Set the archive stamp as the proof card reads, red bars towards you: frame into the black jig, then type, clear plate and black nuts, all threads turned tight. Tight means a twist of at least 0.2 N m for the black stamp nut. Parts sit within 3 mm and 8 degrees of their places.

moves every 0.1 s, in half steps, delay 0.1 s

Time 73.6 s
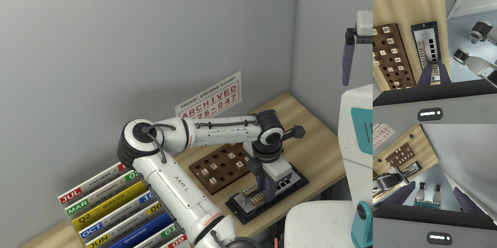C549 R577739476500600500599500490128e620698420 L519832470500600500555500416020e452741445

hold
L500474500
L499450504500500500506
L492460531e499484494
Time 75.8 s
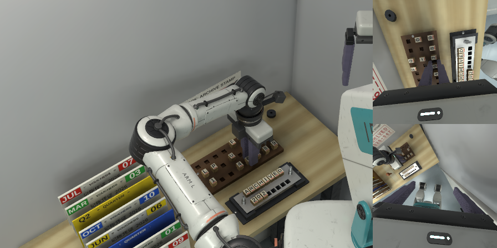C549 R577739476500600500599500490128e620698420 L511832499500600500555500417016e458745450

L513450472e492472487
L523476445e490482487
L529490428e490486487
L534496421e491490489
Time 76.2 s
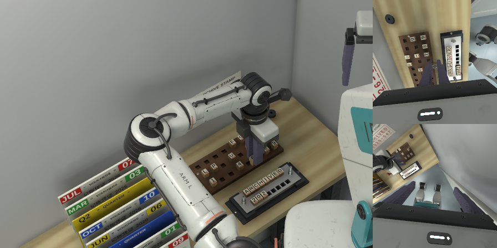C549 R577739476500600500599500490128e620698420 L514823491500600501555500417016e456739447

L532502423e495492493
L529508432e498494496
L520516451e502500502
L513522472
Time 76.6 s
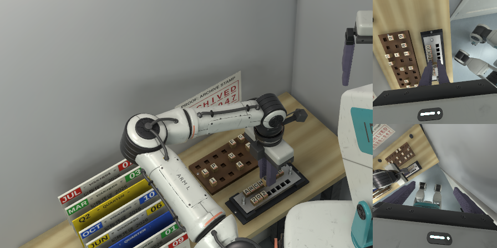C549 R577739476500600500599500490128e620698420 L521824475500600501555501417016e454737445

L504516487
hold
L500500500
hold
L500502500
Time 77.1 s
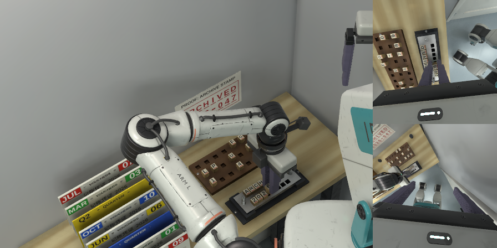C549 R577739476500600500599500490128e620698420 L522827472500600500555500417016e455738446

L500512500
L500520500
L500522500
L500518500500500500510
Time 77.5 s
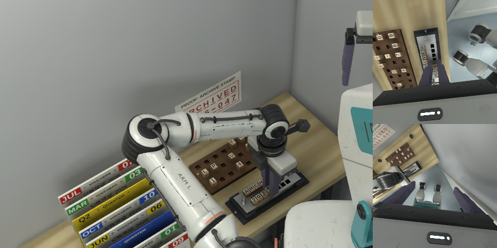C549 R577739476500600500599500490128e620698420 L522830472500600500555500417016e455739446

L500510500500500500504
hold
hold
hold
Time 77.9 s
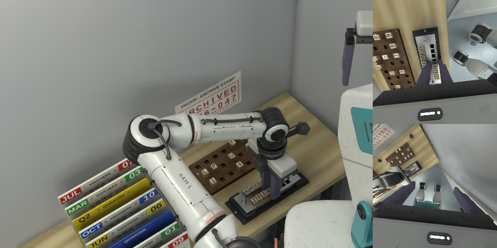C549 R577739476500600500599500490128e620698420 L522831472500600500555500417025e455740447

hold
hold
hold
L500474500
L499452506500500500506
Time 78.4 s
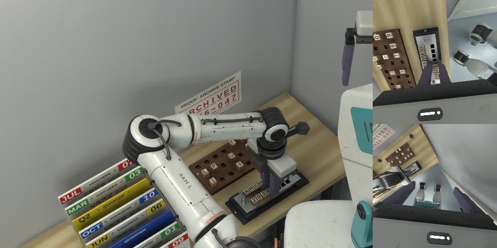C549 R577739476500600500599500490128e620698420 L522831472500600500555500417020e455740447

L489462542
L478484581e513498508
L471498607e525504519
L471500617
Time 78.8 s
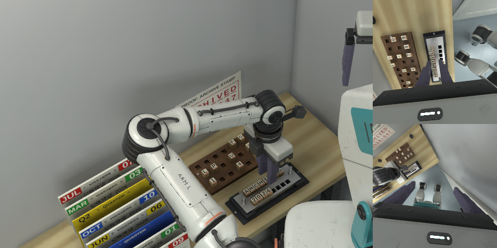C549 R577739476500600500599500490128e620698420 L520824481500600500555500417026e456738446

L470510613
L473522600
L481520569
L491516538
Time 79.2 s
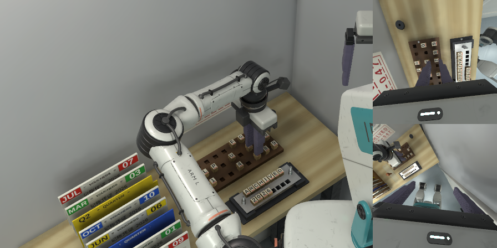C549 R577739476500600500599500490128e620697420 L514825503501600499555499417026e463743453

L498524514502502502500
L501534504502500502474e507508505
L500524500
hold
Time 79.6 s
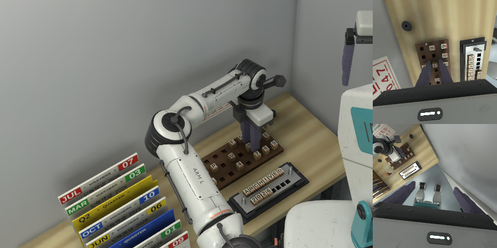C549 R577739476500600500599500490128e620697420 L512831510500600499555499416026e466746455

hold
hold
hold
L500470500
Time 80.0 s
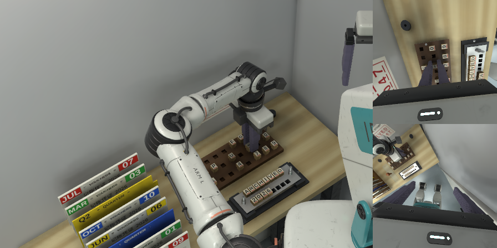C549 R577739476500600500599500490128e620697420 L512833510500600500555500417016e466746455

L501444494
L515452460
L528474424e475474479
L536490401e475474477
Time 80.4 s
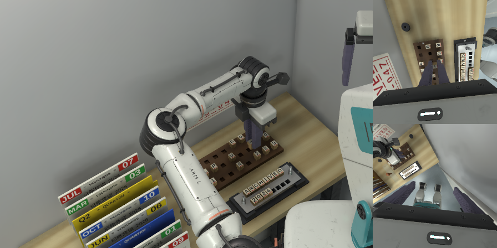C549 R577739476500600500599500490128e620697420 L514824507500600500555500417016e463742453

L540498392e477480479
L538502392e486486486
L534508403e493488491
L524516434
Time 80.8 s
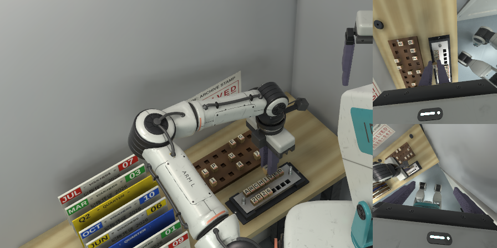C549 R577739476500600500599500490128e620698420 L523823482500600501555501417016e458737448

L514522466
L506516485
L501506496
hold
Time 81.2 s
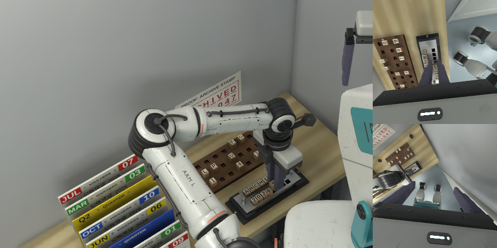C549 R577739476500600500599500490128e620698420 L525826475500600500555500417016e459737448

hold
L500512500
L500522500
L500524502500502500500
L500518500500502500510
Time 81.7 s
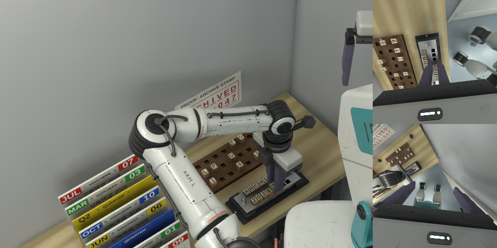C549 R577739476500600500599500490128e620698420 L525829474500600500555500417016e459739449

L500510500500500500504
hold
hold
hold
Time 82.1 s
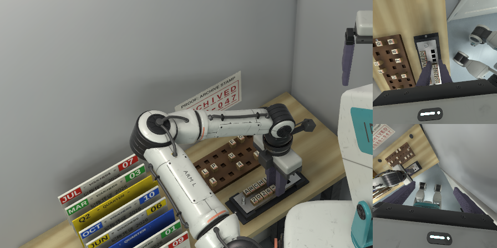C549 R577739476500600500599500490128e620698420 L526831474500600499555500416025e459740449

hold
hold
L500500500
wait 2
L500474500
L499450506500500500506
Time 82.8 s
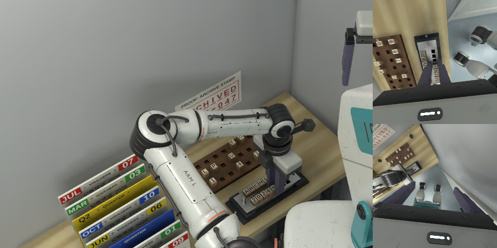C549 R577739476500600500599500490128e620698420 L525832475500600500555500416020e459740449

L498460534e506484499
L499484569e520496512
L497498589e531508522
L497502599e538514525
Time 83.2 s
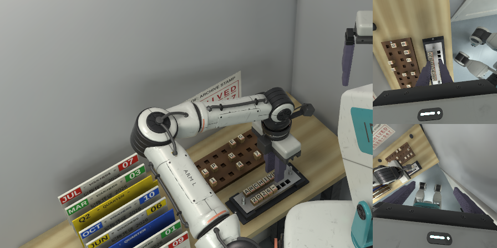C549 R577739476500600500599500490128e620698420 L525824482500600500555500416026e460737449

L497500601e544516529
L499502601e548520528
L498512597e552528530
L497522585e552530526
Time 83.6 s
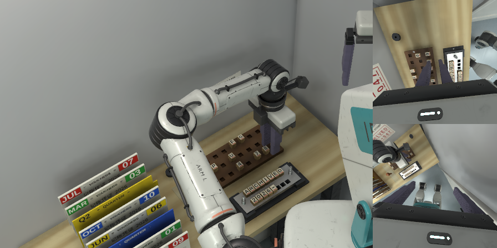C549 R577739476500600500599500490128e620698420 L525824504500600499555499416026e470741456

L498520559502500500500
L498516533
L500524514
L501534506502500500474
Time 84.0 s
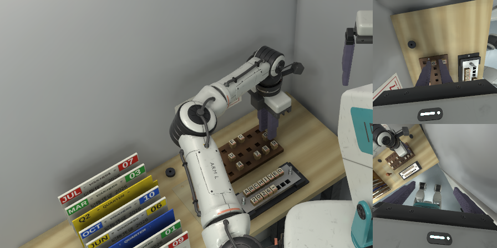C549 R577739476500600500599500490128e620698420 L524828518500600499555499416026e479747460

L500524502
hold
hold
L500500500
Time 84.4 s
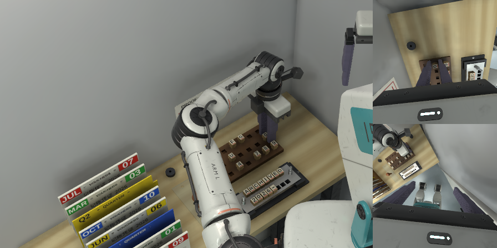C549 R577739476500600500599500490128e620698420 L524833519500600499555499416024e480749460

hold
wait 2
L500470500
L501442494
L504450465e478460487
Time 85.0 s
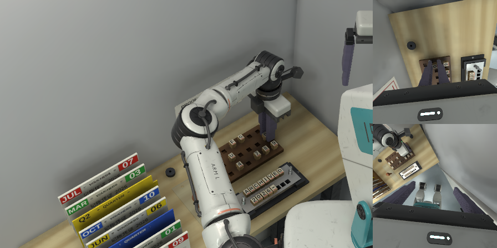C549 R577739476500600500599500490128e620698420 L524830519500600499555499416016e479748460

L506476435
L507490416
L510496406
L511500402e461482477
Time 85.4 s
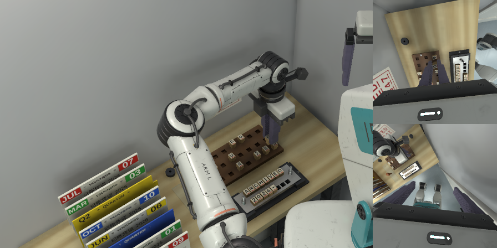C549 R577739476500600500599500490128e620698420 L525823509500600500555500416016e471741456

L510500404e469480478
L508502408e475484481
L508506418
L507516443
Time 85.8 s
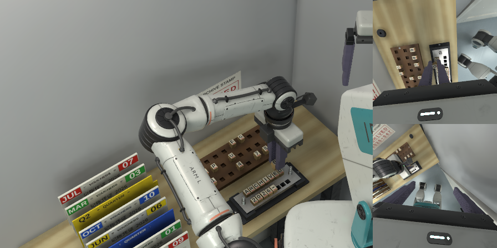C549 R577739476500600500599500490128e620698420 L527823488500600501555500416016e463737451

L504522467
L502516486
hold
L500500500
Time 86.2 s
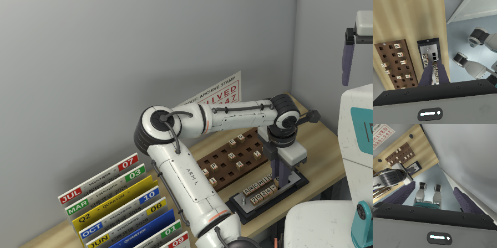C549 R577739476500600500599500490128e620698420 L528826477500600500555500416016e461737450

hold
L500502500
L500512500
L500522500
L500522500
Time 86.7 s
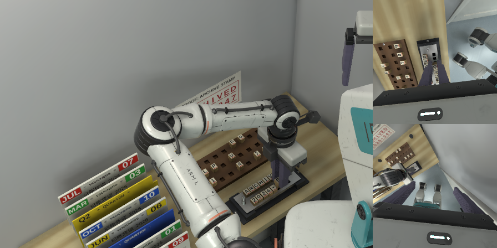C549 R577739476500600500599500490128e620698420 L528828476500600500555499416016e461738450

L500518500500500500510
L500510500500500500504
hold
hold
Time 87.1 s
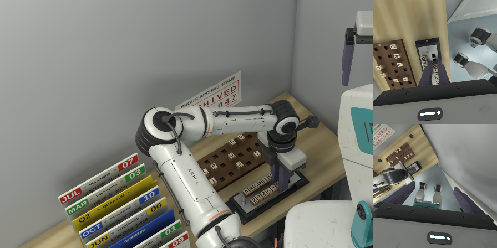C549 R577739476500600500599500490128e620698420 L529831476500600499555499416024e462740451

hold
hold
hold
hold
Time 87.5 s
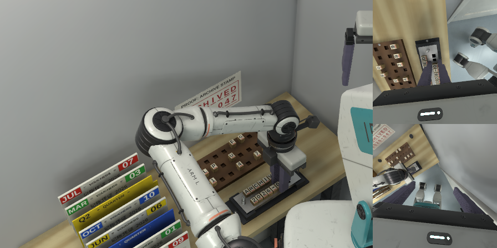C549 R577739476500600500599500490128e620698420 L528831477500600499555499416020e462740451

L500474500
L497450504500500500506
L474460519e484482484
L450484537
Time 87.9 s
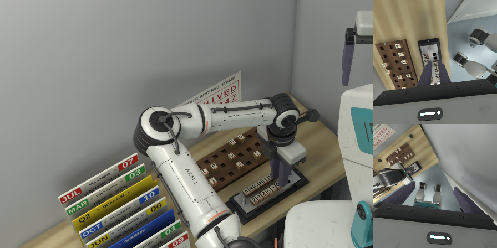C549 R577739476500600500599500490128e620698420 L528825477500600500555499416020e461738450

L436496551
L431502555
L432512553
L439520546
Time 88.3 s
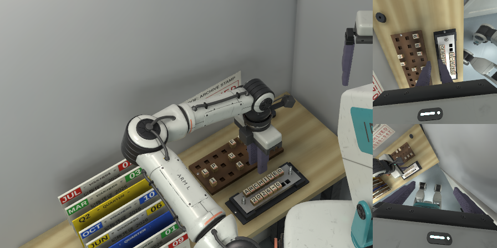C549 R577739476500600500599500490128e620698420 L513824489501600499555499416026e455739446

L456520534502498502500e494508497
L474516519
L491522509
L496532502500500500474
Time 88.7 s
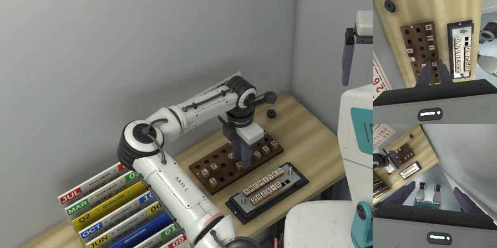C549 R577739476500600500599500490128e620698420 L505829495500600500555499417026e452742445

L500524500
hold
hold
hold
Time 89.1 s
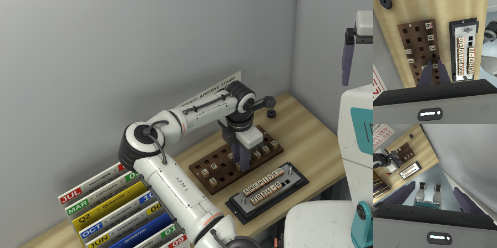C549 R577739476500600500599500490128e620698420 L505833495500600499555499417020e452744446

hold
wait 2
L500470500
L506442497
L530450484
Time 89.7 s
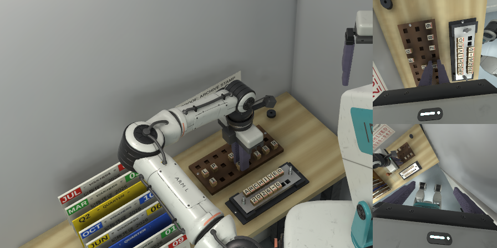C549 R577739476500600500599500490128e620698420 L505830495500600500555499417016e452743445

L556476468e524476511
L575490458e535476518
L583498453e539482521
L579504454
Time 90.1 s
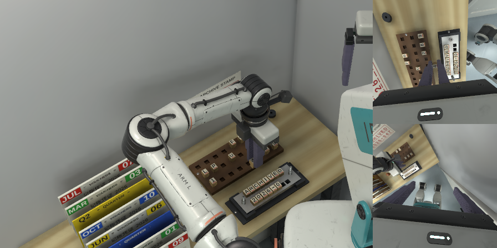C549 R577739476500600500599500490128e620698420 L516823489500600500555500417016e456738447

L569506459
L548516470
L526522481
L509516489
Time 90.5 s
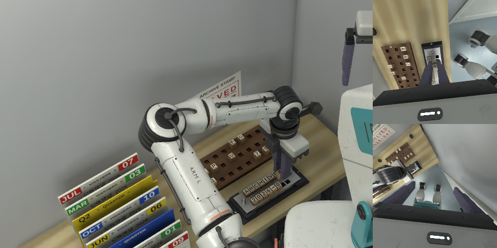C549 R577739476500600500599500490128e620698420 L531825480500600500555500417016e464737451

hold
hold
hold
L500510500
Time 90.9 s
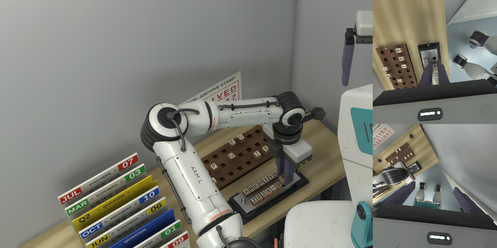C549 R577739476500600500599500490128e620698420 L532827478500600500555499417016e465738452

L500520500
L500524500
L498518500500500502510
L498510500500500502504
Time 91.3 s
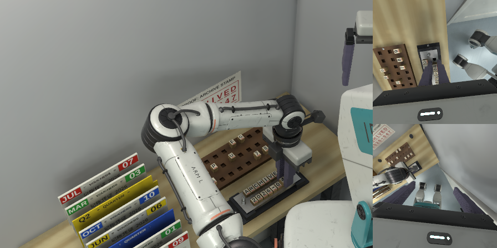C549 R577739476500600500599500490128e620698420 L532830479500600499555499417016e465739453

hold
hold
hold
hold
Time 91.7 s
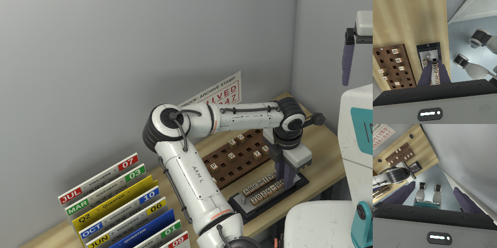C549 R577739476500600500599500490128e620698420 L531831479499600500555500417020e466740453

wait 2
L500474502
L499452506500500498506e494474489
L485462526
L468484549
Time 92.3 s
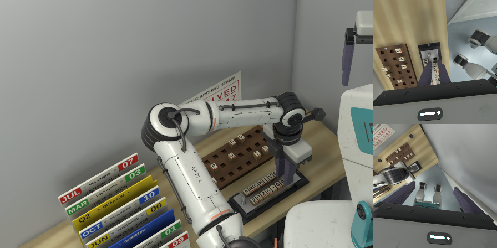C549 R577739476500600500599500490128e620698420 L531826479500600500555500417020e465737452

L458496564
L457502572
L458512568
L462520561
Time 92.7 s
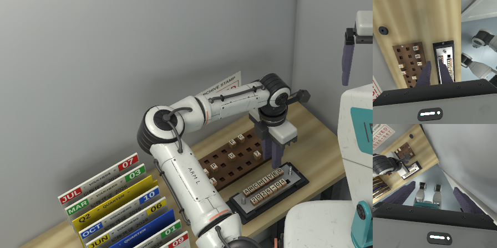C549 R577739476500600500599500490128e620698420 L524824490501600499555499417026e463739451

L471520544
L485516526
L494522513e507504505
L499532504502502502474
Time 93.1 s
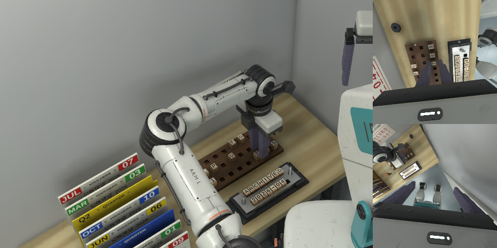C549 R577739476500600500599500490128e620698420 L517828502501600499555499417026e463743453

L500524500
hold
hold
hold
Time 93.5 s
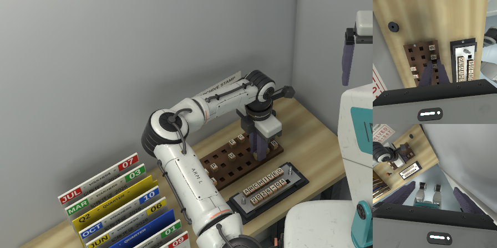C549 R577739476500600500599500490128e620698420 L517833503500600500554500416016e464744454

hold
L500470500
L503442496
L519450477
L537476455
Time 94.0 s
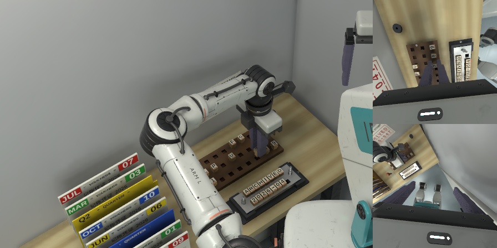C549 R577739476500600500599500490128e620698420 L517826502500600500554500416016e463742453

L549492439498498500500e508478497
L554496435
L552502437
L547508443
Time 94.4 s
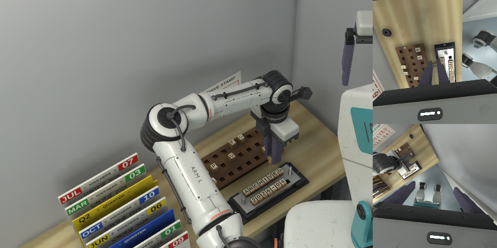C549 R577739476500600500599500490128e620698420 L525823492500600500555500417016e465737452

L533516459
L519522475
L509516489
hold
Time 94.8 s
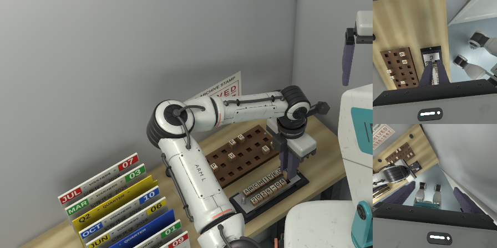C549 R577739476500600500599500490128e620698420 L534826481500600499555500417016e468738453

hold
L500510500
L500522500
L500524500
